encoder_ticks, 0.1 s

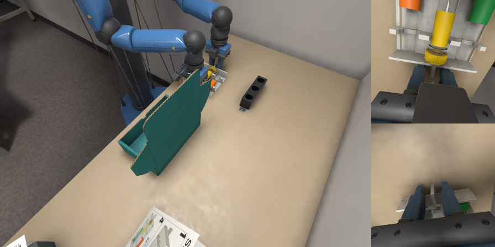R joints -18 1 97 0 -98 -71, 426 -104 24, 0 0 -100, -100 2 0, 32. L joints -22 3 95 0 -98 -68, 430 71 24, 0 0 -100, -100 2 0, 30. Torso joints 735. Base. Camera 731 -566 617, -33 43 -84, 82 58 -3
1844,2061,3157,2047,928,1239,32,1792,2087,3126,2048,932,1269,30,735,0,0,2048

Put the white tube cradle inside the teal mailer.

1844,2061,3157,2047,928,1239,0,1792,2087,3126,2048,932,1269,0,735,0,0,2048
